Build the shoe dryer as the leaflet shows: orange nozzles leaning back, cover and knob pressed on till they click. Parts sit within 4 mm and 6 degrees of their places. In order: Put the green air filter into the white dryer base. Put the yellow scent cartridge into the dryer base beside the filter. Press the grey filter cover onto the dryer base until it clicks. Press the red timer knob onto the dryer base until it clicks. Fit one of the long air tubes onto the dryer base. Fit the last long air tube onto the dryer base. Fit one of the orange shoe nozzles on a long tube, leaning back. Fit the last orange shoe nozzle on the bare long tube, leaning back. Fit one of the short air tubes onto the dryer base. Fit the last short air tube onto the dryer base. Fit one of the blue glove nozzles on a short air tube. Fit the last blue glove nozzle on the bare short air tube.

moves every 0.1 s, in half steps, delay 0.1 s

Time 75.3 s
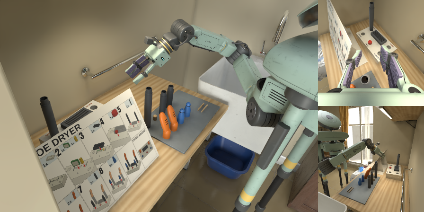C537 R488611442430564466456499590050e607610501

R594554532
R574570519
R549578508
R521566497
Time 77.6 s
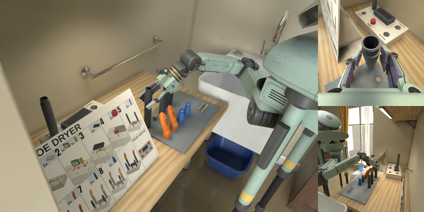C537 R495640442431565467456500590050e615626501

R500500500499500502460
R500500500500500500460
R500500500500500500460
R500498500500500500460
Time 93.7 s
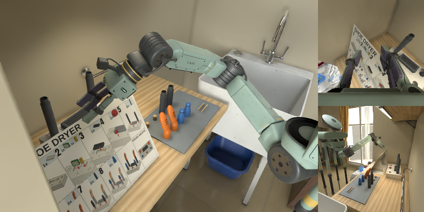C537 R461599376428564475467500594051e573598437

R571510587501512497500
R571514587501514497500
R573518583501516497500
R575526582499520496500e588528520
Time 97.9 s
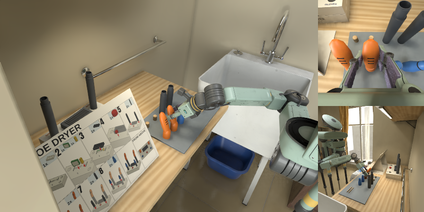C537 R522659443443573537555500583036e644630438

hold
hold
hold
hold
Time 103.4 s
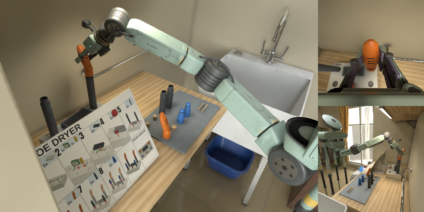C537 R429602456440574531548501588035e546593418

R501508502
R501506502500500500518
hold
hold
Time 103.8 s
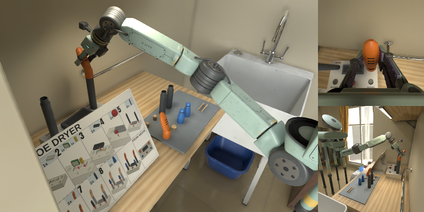C537 R430604456442575532548500588038e546594419

hold
hold
hold
hold
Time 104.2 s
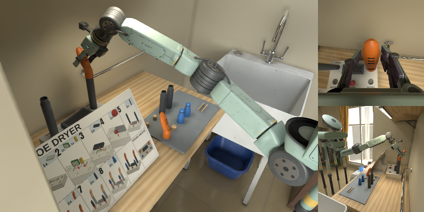C537 R430604456442575532548500588053e546594419

hold
R507490496
R518480490500500500503
R541468482498498501500
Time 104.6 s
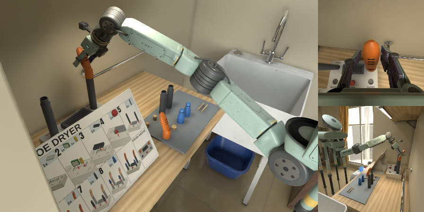C537 R430603455442575532548500588053e548593420

R565466478498496501500
R587474475497494502500
R602490472497492502500
R609510472495490503500
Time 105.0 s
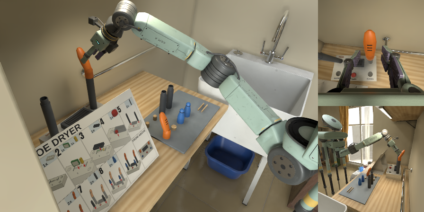C537 R444597450439574529545502589056e565592431

R610522474494490502500
R607532476494490502500
R601538475496490501500
R604546475494490502500
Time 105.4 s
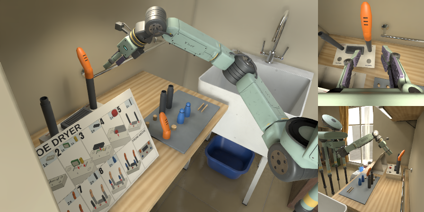C537 R467601444436573523539505592056e589599442

R598548477494490502500e594558525
R598556477494492502500
R594560475496492501500
R592564476496492501500
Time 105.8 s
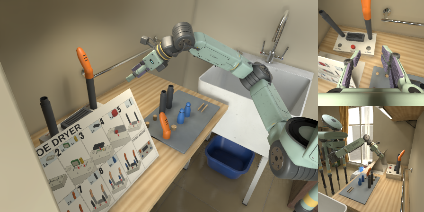C537 R487612440433572518534508594056e609611446

R591568477496492501500
R585570479496494501500
R585574479497494499500
R582578478497494499500
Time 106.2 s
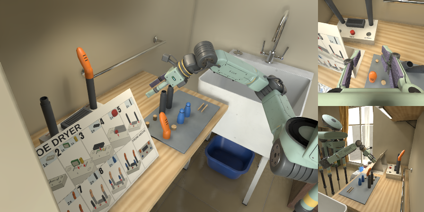C537 R505625435431571513529511595056e628626444

R576578480496494501500
R567576481
R560572481497496499500
R539554486
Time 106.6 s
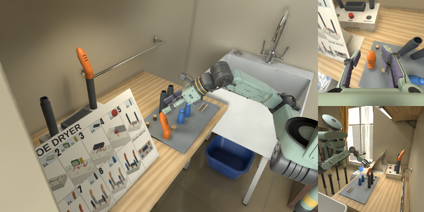C537 R521641431430571510526512596056e644641436

R522536493
R508516497
hold
R500500500
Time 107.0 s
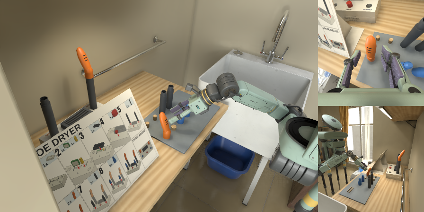C537 R525648429430571509525513596056e647645433

hold
hold
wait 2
R494506502
R487514502
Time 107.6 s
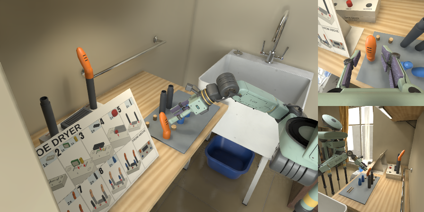C537 R524648429430571509525513596056e647645433

R477526501
R467534501500502500500
R463538503
R462538504
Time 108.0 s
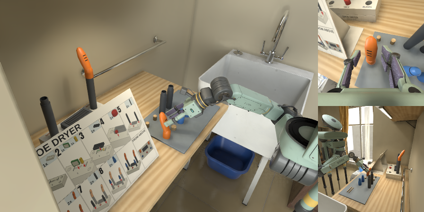C537 R518654429430571509526513596056e642648435

R473528504
R482518502
R492508503
hold
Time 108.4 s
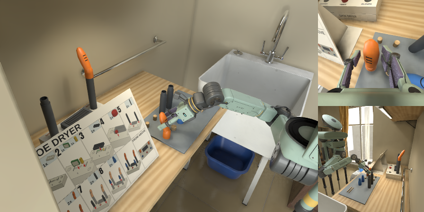C537 R514659430430571509526513596056e639650436

hold
R500498500498500501460
R500500500498500501460
R500500500500500500460
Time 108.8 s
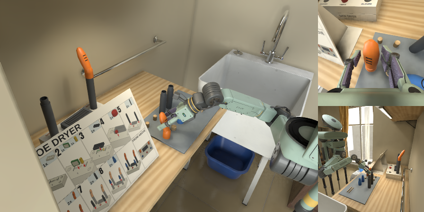C537 R514659430430571509526514596049e639650436

R502500499500500500460
R500500500500500500460
R500500500
hold
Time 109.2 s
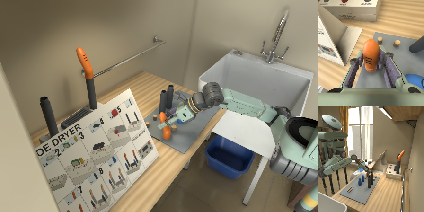C537 R514659430430571509526513596035e639650436

hold
hold
hold
hold
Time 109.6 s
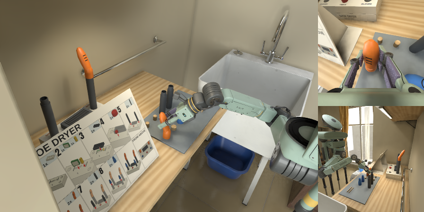C537 R514659430430571509526513596034e639650436

hold
R500486500
R498468501
R494442506
R485420513
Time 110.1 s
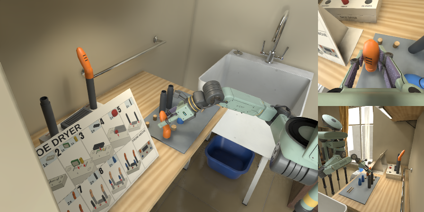C537 R514654430430571509526513596034e638646438

R464410522501500502500
R441412528501498504500
R424422527502498506500
R413428521503498508500
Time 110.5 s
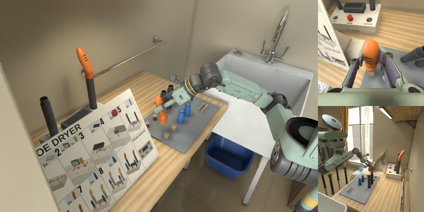C537 R505636435429570508525514596034e625633444

R404434512503500508500
R399438504503500508500
R399444494503500508500
R397446487504498509500
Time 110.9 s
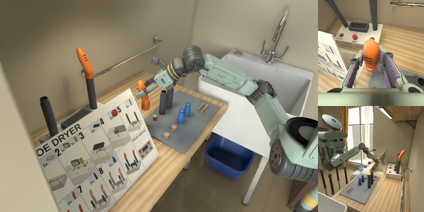C537 R485623437426567509523513596034e606623447

R396450481504498509500
R394454475502498511500
R397456469502498511500
R396458464502498511500
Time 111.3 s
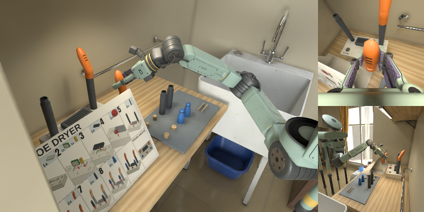C537 R463613433422562508521513597034e587615445

R398460460502498511500
R400464459503498512500
R398464453503498512500
R399466450502498511500
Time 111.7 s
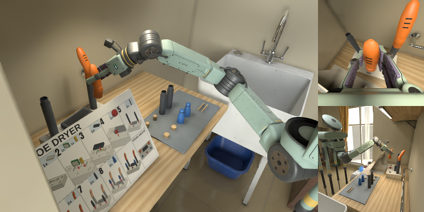C537 R442604424418557507518513598034e568609438

R399468447502498511500
R404470447503498512500
R407476445503498512500
R420480450502498511500
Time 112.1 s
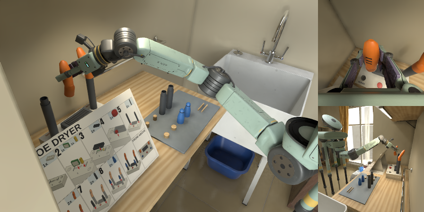C537 R422597413414551506515513598034e552604427

R441488463
R464496479502500503500
R483500490
R495502496501500502500
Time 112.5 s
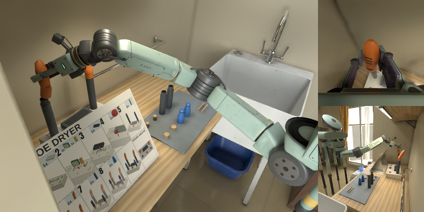C537 R411595406412548506514513598034e544603420

hold
hold
hold
hold
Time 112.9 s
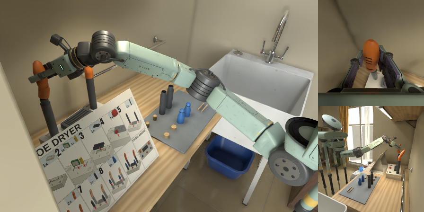C537 R410595406412547506514512598034e544603420

hold
R504506502501500504500
R507514503500500507500
R506516501
R500512500
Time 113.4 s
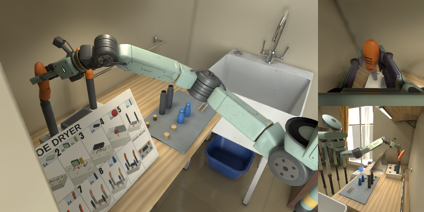C537 R411597407411544506513513598034e546606423

R494506499
R488502501
R485504503500500493500
R483506504499500484500
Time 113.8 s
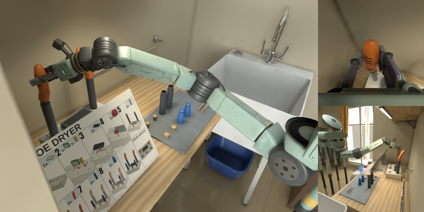C537 R409598407411546506513513598034e545606421

R483508504496500473500
R482508502494500470500
R488504501495500479500
hold
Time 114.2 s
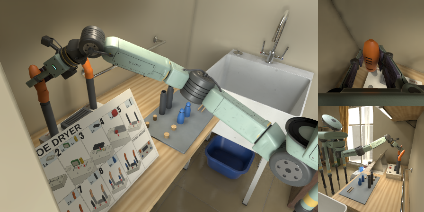C537 R406600407421561504515514598034e536600410

hold
hold
R494506502499500491500
R488512503497500481500
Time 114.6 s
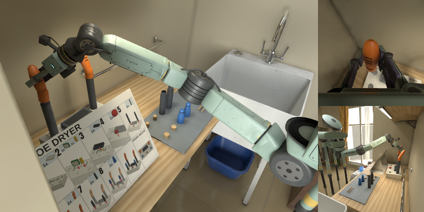C537 R406600408423563504516513598034e535599408

R486512500498500475500
R492512498498502482500
R497512499
R499512503
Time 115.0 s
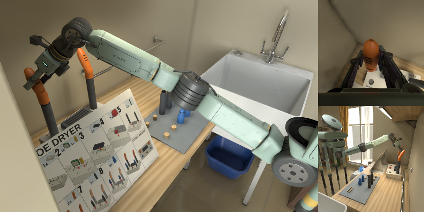C537 R404603407431572503518514597034e528594394

R499508503500500500519
hold
hold
hold
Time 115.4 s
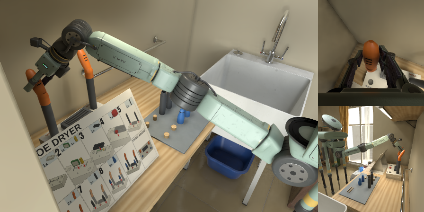C537 R404604408431572503518514597049e528595395

hold
hold
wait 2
R509490499
R523478499
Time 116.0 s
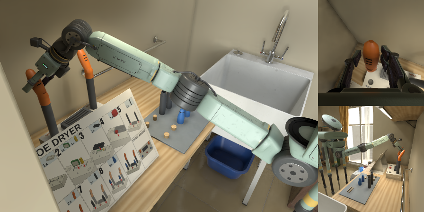C537 R404603407431572503518514597053e529595396

R547460502501500497500
R571450508
R591454516501502494500
R603472527503502493497
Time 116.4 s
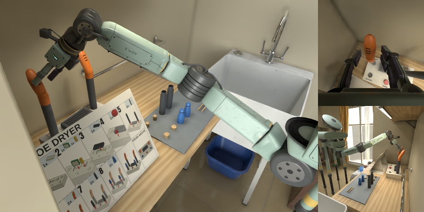C537 R417594409432573504519512597053e539592409

R610492537502502492500e577508585
R612508545500502493500e582518585
R609520550500502493500e580520576
R604528550500502490500e581522566
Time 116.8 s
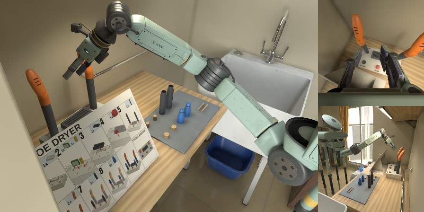C537 R440595417435576506521510597050e556595427

R602534554500504490500
R600538555500504490500
R601540560502502492500
R595540559502502492500
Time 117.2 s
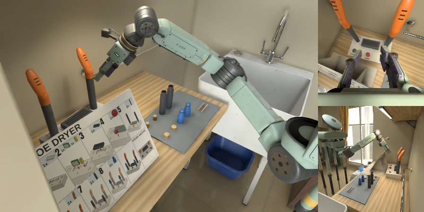C537 R461602428440579509524508597050e573600438

R595544559500502490500
R596546560500504490500
R595544561500504493500e582540524
R592544561500502493500e578544519
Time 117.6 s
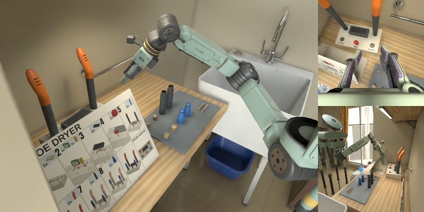C537 R481611441444582511527505596050e591608445

R590546562500502493500
R590544562502502492500
R591546564502504492500
R589546563500504493500
